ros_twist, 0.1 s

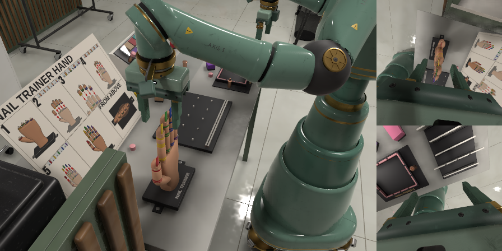R 366 -188 107, 0 0 -100, 0 -100 0, 110. L 336 611 269, 0 -1 -100, 98 17 -1, 57. Base. Camera 46 1017 693, 36 -65 -67, -87 -49 1

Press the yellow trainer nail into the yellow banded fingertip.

right_twist: {linear: {x: 0.000, y: 0.000, z: 0.000}, angular: {x: 0.00, y: 0.00, z: 0.00}}
right_gripper: {position: 0.110}
left_twist: {linear: {x: -0.013, y: -0.011, z: 0.105}, angular: {x: 0.00, y: 0.00, z: 0.00}}
left_gripper: {position: 0.060}
cmd_vel: {linear: {x: 0.000, y: 0.000}, angular: {z: 0.00}}
